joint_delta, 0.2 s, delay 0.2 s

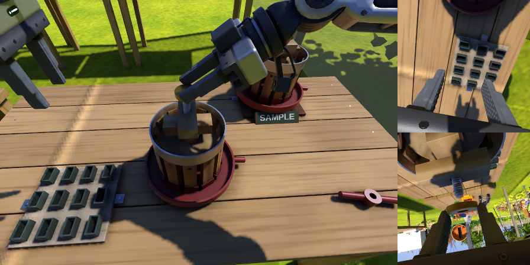R joints 108 47 -103 115 133 -38 140, 392 -2 271, 0 81 -59, -100 0 1, 38. L joints 114 54 -90 112 -70 103 -30, 380 220 286, 0 0 -100, -100 0 0, 53. Torso joints 416. Base. Head -3 49. Camera 118 -5 466, 65 -4 -76, -6 -100 0

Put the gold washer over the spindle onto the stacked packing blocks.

R488500496500493508494490 B500500500 E499500
